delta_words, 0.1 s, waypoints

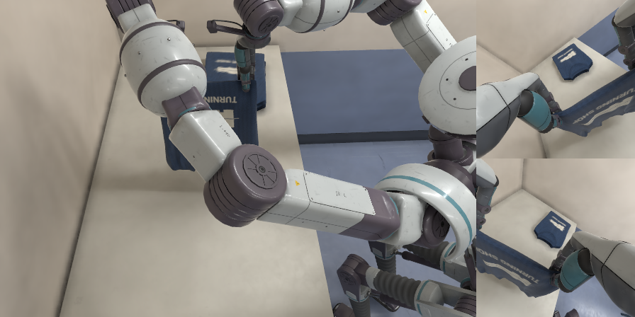R 22 631 748, -1 97 -24, 0 24 97, 2, tips 19 40 153, 30 62 155, 6 64 155. L -199 631 748, 0 97 -24, 0 -24 -97, 1, tips 20 -40 154, 29 -61 154, 5 -62 154. Base. Camera 1049, 0 79 61, 100 0 0

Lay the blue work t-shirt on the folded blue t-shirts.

R up 1 tipaway 1 close 2t507535487i498478489m501489494 L away 1 tipaway 1 close 1t506462485i499522490m502510495 B531450490
